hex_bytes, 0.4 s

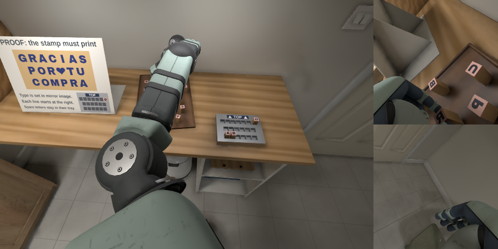R 472 377 -178, 0 100 0, 98 0 20, 81, tips 13 -10 103, 18 89 104, 3 90 105, -11 90 102. L -134 535 641, 0 100 0, 97 -1 23, 4, tips 13 -27 104, 13 -51 105, 6 -36 60, -8 -34 53. Base. Head 58 54. Camera 581, 0 81 58, 100 0 0

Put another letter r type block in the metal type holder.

8057FF7FF8008008000008008008008008008008008008008008008007B98685967FF7FE88FFFF8027F17F88008008008017FD7CB8007FF7DF800800800800800
